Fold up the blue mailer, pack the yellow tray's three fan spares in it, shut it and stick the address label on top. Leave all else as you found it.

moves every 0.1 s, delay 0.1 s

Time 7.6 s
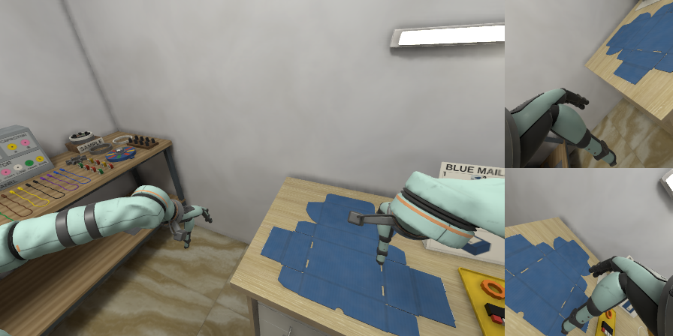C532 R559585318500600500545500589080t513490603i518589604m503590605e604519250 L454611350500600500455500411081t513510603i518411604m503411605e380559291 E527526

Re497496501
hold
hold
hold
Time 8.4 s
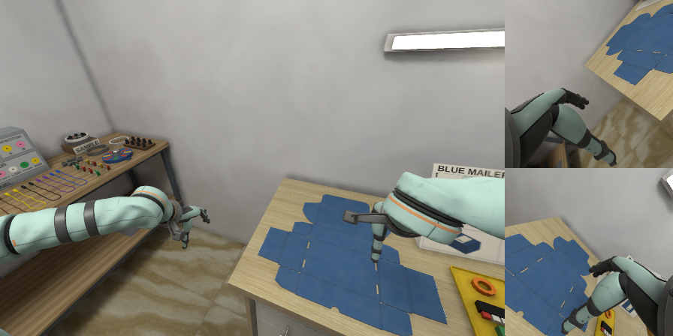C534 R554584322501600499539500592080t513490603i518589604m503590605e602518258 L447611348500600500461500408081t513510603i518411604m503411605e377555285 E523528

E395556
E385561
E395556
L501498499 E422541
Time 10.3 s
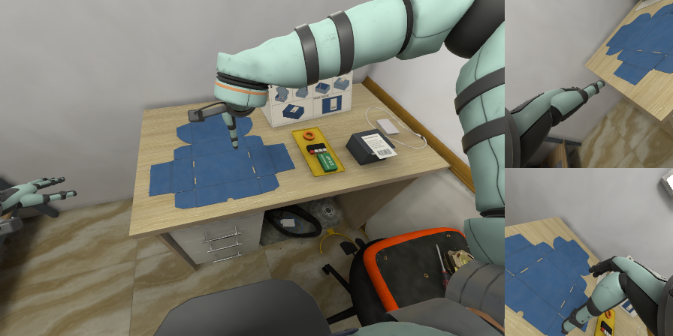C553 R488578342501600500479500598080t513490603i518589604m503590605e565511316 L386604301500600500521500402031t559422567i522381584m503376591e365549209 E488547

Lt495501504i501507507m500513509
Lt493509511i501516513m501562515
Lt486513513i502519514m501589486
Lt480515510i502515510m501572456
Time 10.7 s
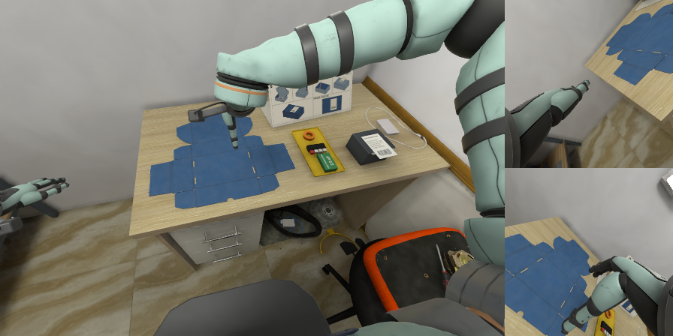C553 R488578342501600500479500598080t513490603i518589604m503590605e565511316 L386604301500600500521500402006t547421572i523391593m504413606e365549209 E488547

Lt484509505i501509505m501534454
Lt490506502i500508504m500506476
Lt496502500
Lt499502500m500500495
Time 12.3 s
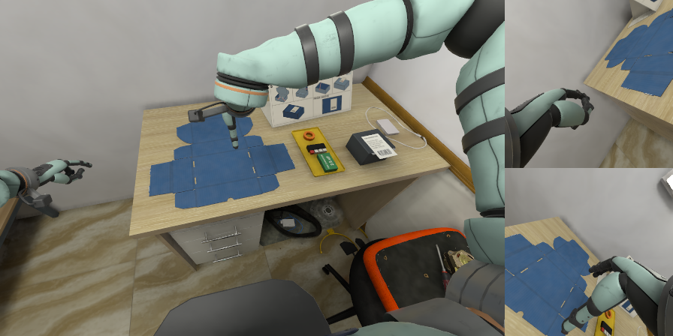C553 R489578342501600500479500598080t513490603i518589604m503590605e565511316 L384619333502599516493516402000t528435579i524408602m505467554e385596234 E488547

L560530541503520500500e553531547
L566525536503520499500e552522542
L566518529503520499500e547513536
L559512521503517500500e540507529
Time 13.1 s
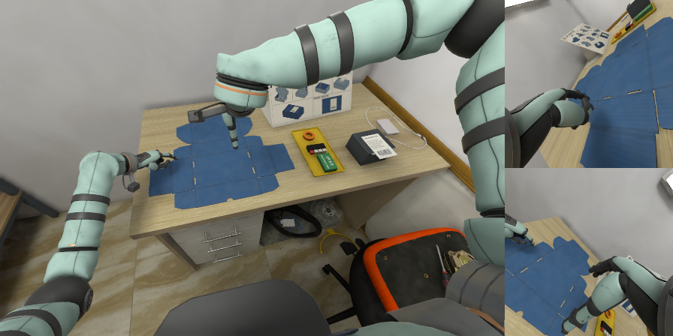C553 R488578341501600500479500598080t513490603i518589604m503590605e565511316 L427636356511597519449522417000t528435579i524408602m505467554e415607257 E488547

hold
hold
hold
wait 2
L500497498
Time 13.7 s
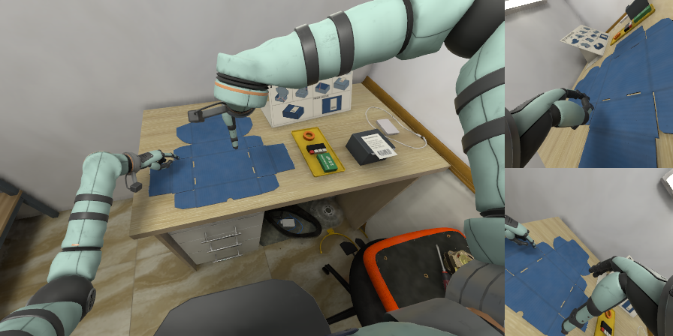C553 R488578341501600500479500598080t513490603i518589604m503590605e565511316 L427636356511597519450523417000t528435579i524408602m505467554e415607257 E488547

hold
L501497499
hold
hold
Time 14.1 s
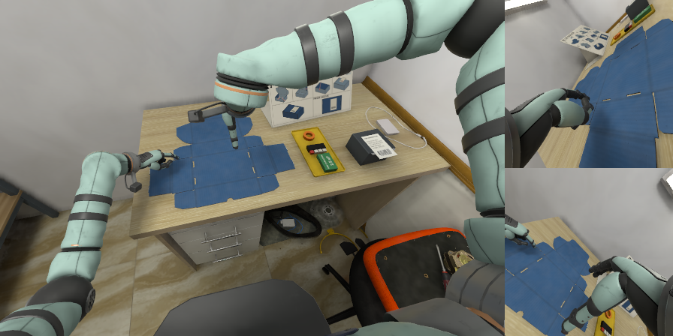C553 R488578341501600500479500598080t513490603i518589604m503590605e565511316 L427635355511597519450523417000t528435579i524408602m505467554e415607257 E488547

Rt502501500i500501500
Rt523515502i501505498m500505499
Rt545540494i502519490m500516497
Rt548564477i504527482m500526491
Rt522576462i504523482m500531483
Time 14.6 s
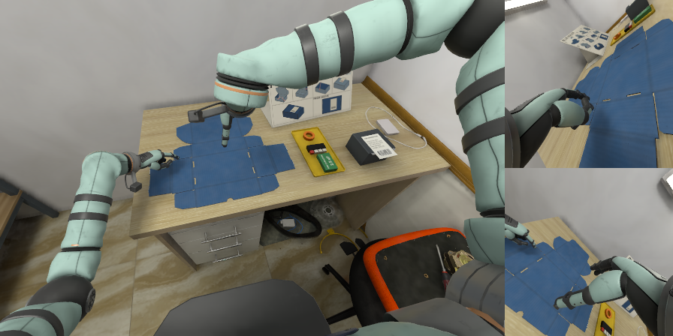C553 R488578341501600500479500598069t556523599i520605596m503605602e565511316 L427635355512597519450523417000t528435579i524408602m505467554e415607257 E488547

Rt494562465m500523484
Ri501505495m500512490
Rt490512493i500501499
Rt493501502i500495505m500488510
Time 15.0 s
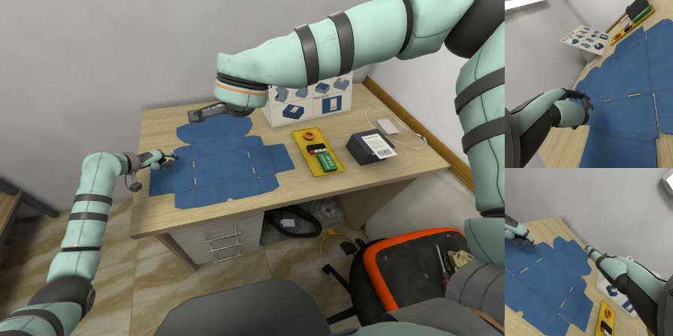C553 R488578341501600500479500598027t553583565i522618584m503627587e565511316 L427635355512597519450523417000t528435579i524408602m505467554e415607257 E488547

Rt492494509i501487511m501441518
Rt486488513i502482513m501411490
Rt480486511i502480512m501425458
Rt483490506m501463450
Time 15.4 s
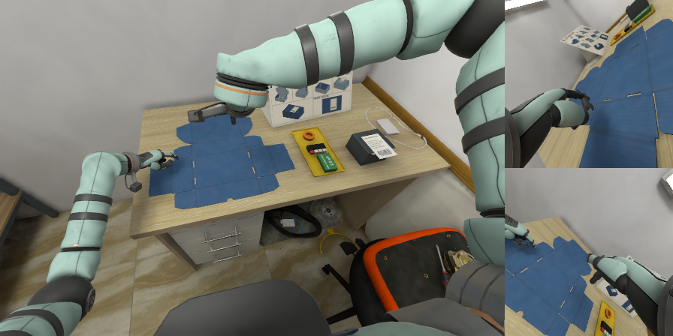C553 R488578341501600500479500598000t539573578i524600598m504541584e565511316 L427635355512597519450523417000t528435579i524408602m505467554e415607257 E488547

Rt489494501i500493503
Rt496498499i500497502
Rt499498500m500500496
R500499499500500501500t500498501
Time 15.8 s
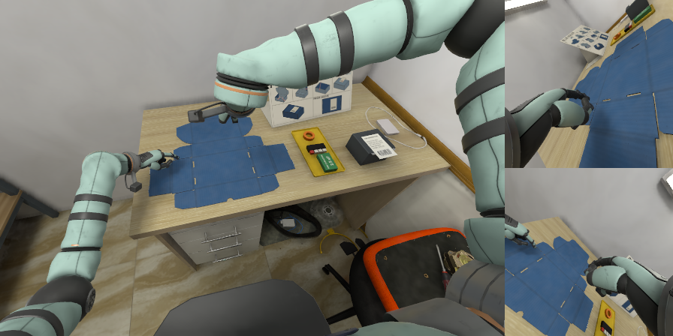C553 R488578341501600500479500598000t528568578i524593602m505534555e565511316 L427635355512597519450523417000t528435579i524408602m505467554e415607257 E488547

R498502497498501503500i500499500
R492507492493502506500
R485512486487503511500e498513505
R477517480481506516500e498519507
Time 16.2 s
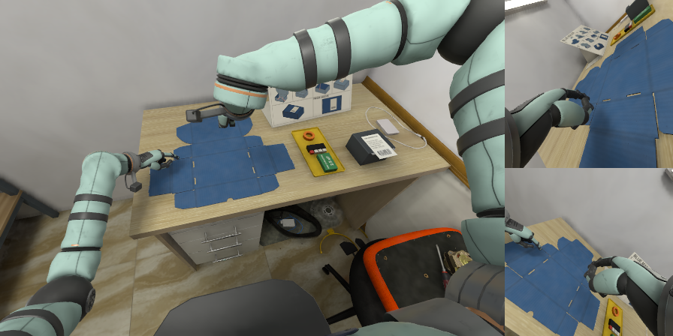C553 R484581338491599489482509598000t528566579i524592602m505534553e565514317 L427635355511597519450523417000t528435579i524408602m505467554e415607257 E488547

R470519474475509521500e498528509
R464517470468513526500e499537510
R459511467461518530500e500543509
R456502469454523533500e501549507
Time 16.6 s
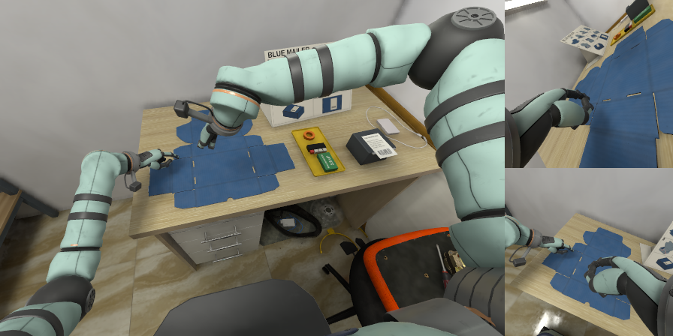C553 R467588324452574453490548587000t528566579i524592602m505534553e564528321 L427635355511597519450523417000t528435579i524408602m505467554e415607257 E488547

R454491477446529536500e502556504
R456481491438534538500e503562500
R462471507433536539500e502567494
R470463523433534540500e498569488
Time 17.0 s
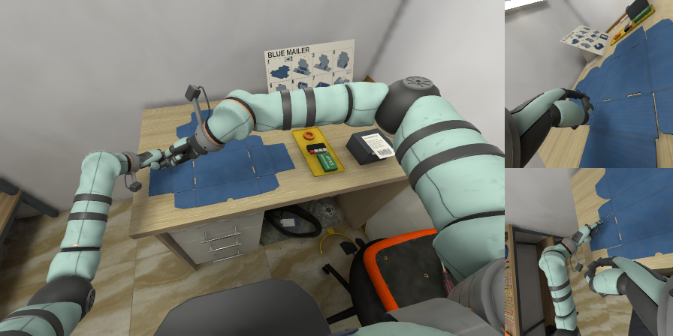C553 R446578320409488460477594524000t528566580i524592602m505534553e564553321 L427635355511597519450523417000t528435579i524408602m505467554e415607257 E488547

R480460537437533541500e492567483
R493465553441534540500e487564479
R510476570443536538500e485558476
R530492582444539534500e485550474
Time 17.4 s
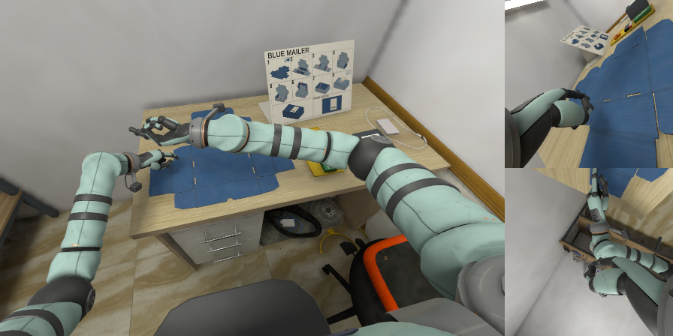C553 R443562346435437542425560473000t528566580i524592602m505534553e560578314 L427635355511597519450523417000t528435579i524408602m505467554e415607257 E488547

R548513586444540529500e486543474
R559537579443538524500e487537474
R564559564442534520500e488532475
R565574544442530517500e491527476
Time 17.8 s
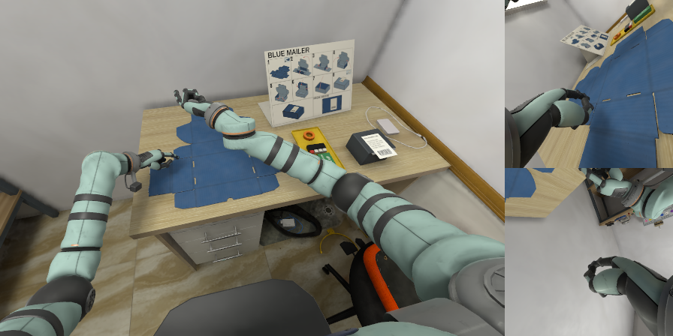C553 R468578382493490599401510494000t528566580i524592602m505534553e556594303 L427635355512597519450523417000t528435579i524408602m505467554e415607257 E488547

R566580526443526517500e495522478
R566575512447521518500e500517482
R563565501452517518500e505513486
R556555491457514519500e507510489
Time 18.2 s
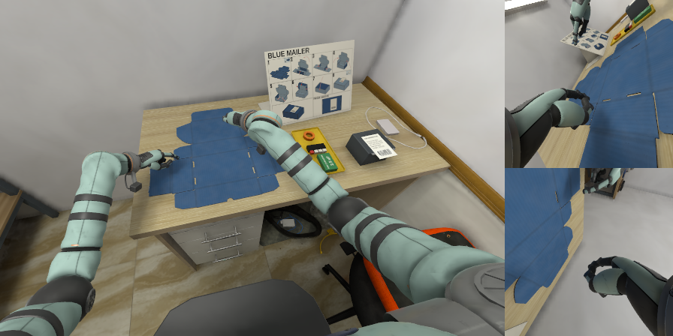C553 R497614389515566574404492526000t528566580i524592602m505534553e557602295 L427635355512597519450523417000t528435579i524408602m505467554e415607257 E488547

R546544484462511519500e507509490
R537533481468508519500e506507491
R530524480473506518500e506506492
R524517482479504516500e506504494
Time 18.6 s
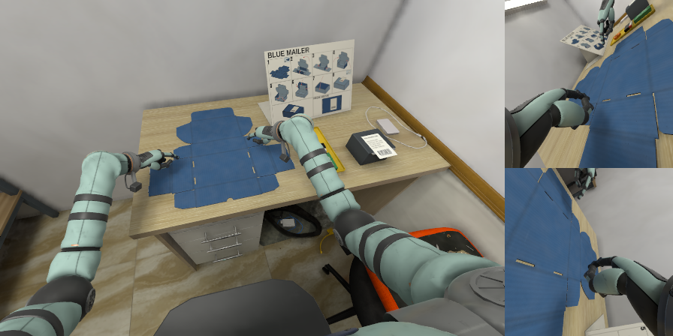C553 R514631380498595532412483544000t528566580i524592602m505534553e560606290 L427635355511597519450523417000t528435579i524408602m505467554e415607257 E488547

R519512484484503513500e505504495 L500499499
R514506487488502510500e503502496
R510503491492501507500e502501498
R505501495496500504500
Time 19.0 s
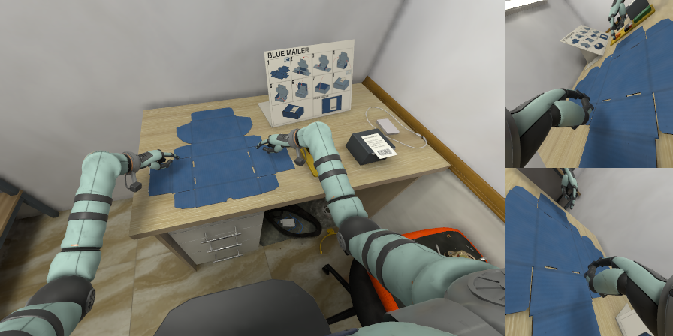C553 R520635374482598513416478550000t528566580i524592602m505534553e562608288 L427635355511597519450523417000t528435579i524408602m505467554e415607257 E488547

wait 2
R500498499500500500500
hold
R500501499 L500501499
R501514498 L501514499
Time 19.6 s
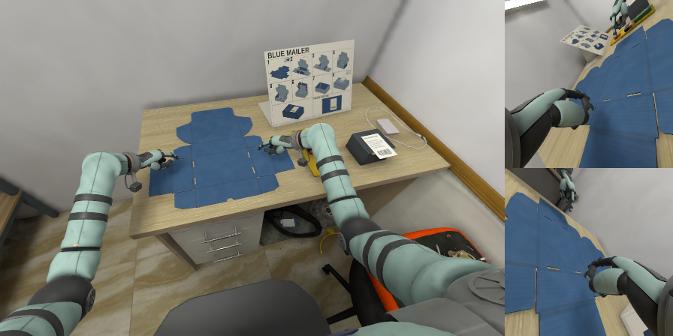C553 R520636373481597512417478550000t528566580i524592602m505534553e562608288 L427635355511597519450523417000t528435579i524408602m505467554e415607257 E488547

R501527498 L501528499500501500500
R502529498500501500500 L501531498
R502525498 L500526497
R502520497 L499520497
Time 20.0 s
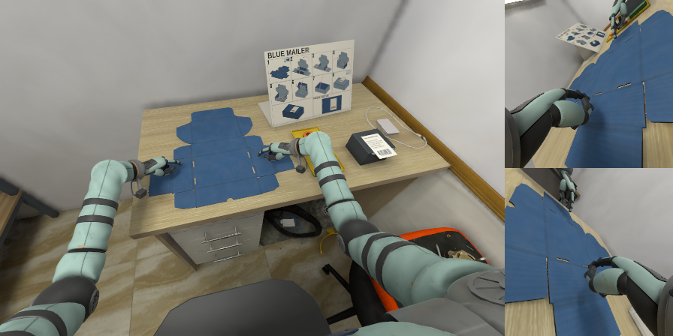C553 R521647373481597511417478551000t528566580i524592602m505534553e561609286 L427647355512597519449522417000t528435579i524408602m505467554e417608256 E488547

R502514496 L499515496
R503507491500499500500e509502496 L500507492500503500500
R505504485500498500500e513505491 L501503487499507500500
R506503480500497500500i501497502 L502502484499510500500
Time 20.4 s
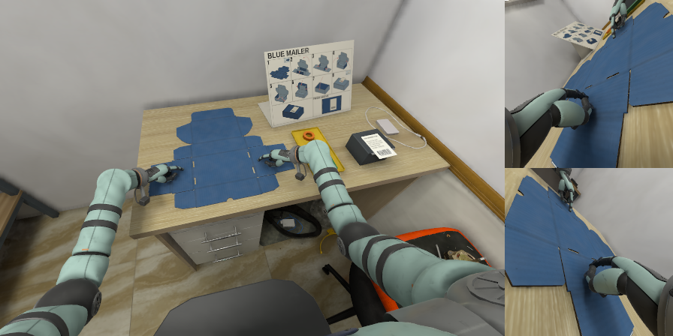C553 R522652371480597512417477550000t528566580i523597600m505534553e564610284 L427652353513597520447524419000t528435579i523403600m505467554e417609255 E488547

R506501476499496499500i502493503 L502501481499512501500i502506502
R506501472499495499500 L502501478499514501500i502507503
R507501470499495499500i503493503 L502501476499515501500i502508503
R508501470499495499500i502490504 L503501475499516501500i502508503
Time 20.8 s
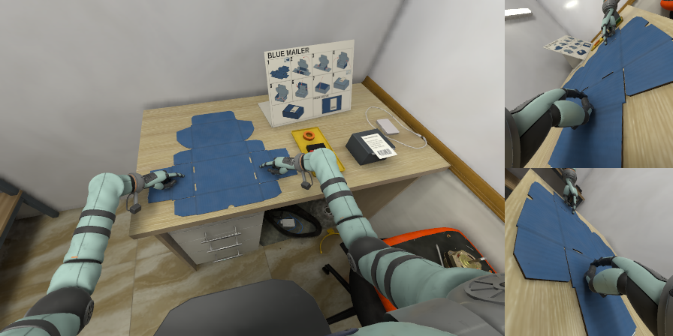C553 R524652360479597511415476546000t528566580i523599599m505534553e569614274 L428652345516597517433524430000t528435579i523402599m505467554e413610251 E488547

R508501470499494499500i502489504 L503501476499516501500
R508501470500494498500i502490504 L503501476499516501500i502509503
R508501470500495498500i501490504e508505478 L504501477499515501500i502509503e497500496
R508502472499495499500i501489504e507504480 L504501479499515501500
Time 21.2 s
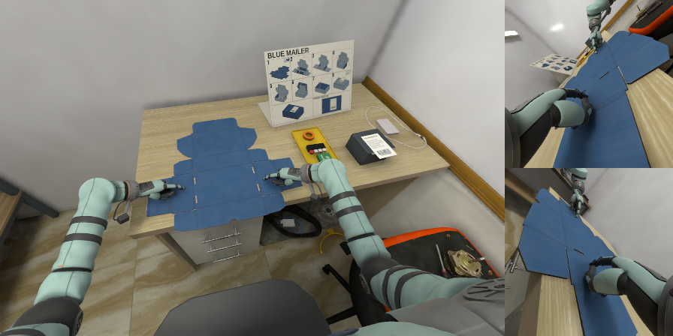C553 R528652348478597510412476540000t528566580i525598600m505534553e573617264 L429652335520597514419524446000t528435579i524403600m505467554e411610248 E488547

R507502474499495499500i501488504 L504501480499514501500i502509503
R506502478499496498500i501488504 L504502482499511501500i502509503
R505502482499497498500i500487504 L503502486499509502500i501510504
R504502488i500487504 L501501491499506502500
